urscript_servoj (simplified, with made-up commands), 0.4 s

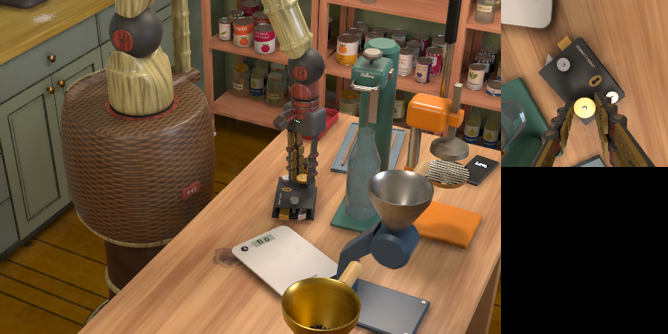R joints -21 6 42 108 -1 24 -69, 435 156 72, 1 0 -100, -100 0 -1, 32. Torso joints 262. Camera 1482 -1096 1116, -59 61 -53, 72 70 -1
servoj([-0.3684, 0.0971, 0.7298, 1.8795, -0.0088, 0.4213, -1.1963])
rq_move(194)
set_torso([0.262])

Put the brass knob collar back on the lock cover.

servoj([-0.3680, 0.1098, 0.7392, 1.8734, -0.0093, 0.4038, -1.1962])
rq_move(201)
